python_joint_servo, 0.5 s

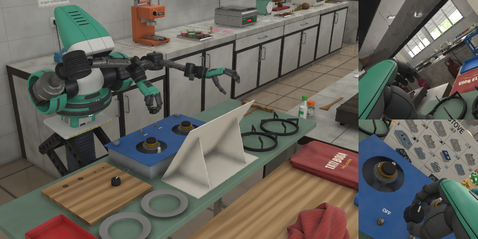R joints 136 2 -97 109 86 -84 107, 377 136 179, 0 0 -100, 100 1 0, 29, tips 15 25 125, 24 69 125, 7 68 125, -10 43 56, -22 42 51. L joints 118 103 -103 122 14 -48 76, 545 515 225, 63 31 -71, -63 -33 -71, 73, tips 15 -3 125, 21 -91 126, 4 -91 125, -12 -91 122, -27 -91 108. Torso joints 188. Base. Camera 1598 -1089 872, -60 69 -40, 76 65 0
right.servo_j([2.377, 0.030, -1.689, 1.899, 1.499, -1.463, 1.866])
right.gripper.move(0.029)
right.move_thumb(0.015, 0.025, 0.125)
right.move_index(0.024, 0.069, 0.125)
right.move_middle(0.007, 0.068, 0.125)
right.move_ring(-0.010, 0.043, 0.056)
right.move_little(-0.022, 0.042, 0.051)
left.servo_j([2.065, 1.803, -1.802, 2.131, 0.244, -0.831, 1.334])
left.gripper.move(0.073)
left.move_thumb(0.015, -0.003, 0.125)
left.move_index(0.021, -0.091, 0.126)
left.move_middle(0.004, -0.091, 0.125)
left.move_ring(-0.012, -0.091, 0.122)
left.move_little(-0.027, -0.091, 0.108)
torso.move(0.188)
base.move(0.000, 0.000, 0.000)

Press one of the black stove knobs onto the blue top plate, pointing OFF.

right.servo_j([2.256, -0.071, -1.664, 1.852, 1.399, -1.529, 1.924])
right.gripper.move(0.014)
right.move_thumb(0.017, 0.050, 0.117)
right.move_index(0.022, 0.057, 0.122)
right.move_middle(0.006, 0.056, 0.120)
right.move_little(-0.021, 0.041, 0.051)
left.servo_j([2.064, 1.805, -1.804, 2.131, 0.241, -0.828, 1.337])
left.move_middle(0.004, -0.091, 0.126)
left.move_ring(-0.013, -0.091, 0.122)
left.move_little(-0.027, -0.093, 0.107)
torso.move(0.189)
